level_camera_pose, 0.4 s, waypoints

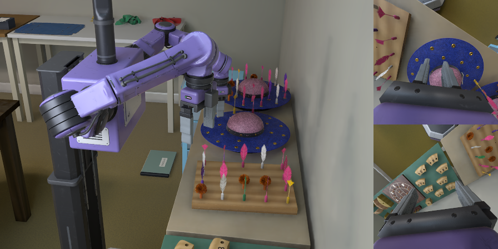R 31 526 1002, 0 100 0, 54 0 84, 94. L 135 784 1658, 1 100 1, -15 -1 99, 32. Base. Camera 965, 0 45 89, 100 0 0
R508632501500600500554500584094 L534696664501600501485499599032 B500500500

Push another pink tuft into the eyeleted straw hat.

L518702623501600500519500598032
